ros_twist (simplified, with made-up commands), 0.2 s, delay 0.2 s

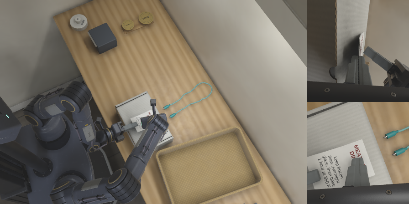R 515 13 110, 7 43 -90, 99 -17 0, 0. L 430 13 104, 95 9 -29, 29 2 96, 0. Base. Camera 305 -428 1571, 16 33 -93, 92 -38 2

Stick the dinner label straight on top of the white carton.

right_twist: {linear: {x: -0.002, y: -0.001, z: -0.013}, angular: {x: 0.00, y: 0.00, z: 0.00}}
right_gripper: {position: 0.000}
left_twist: {linear: {x: -0.002, y: 0.000, z: 0.001}, angular: {x: 0.00, y: 0.00, z: 0.00}}
left_gripper: {position: 0.000}
cmd_vel: {linear: {x: 0.000, y: 0.000}, angular: {z: 0.00}}
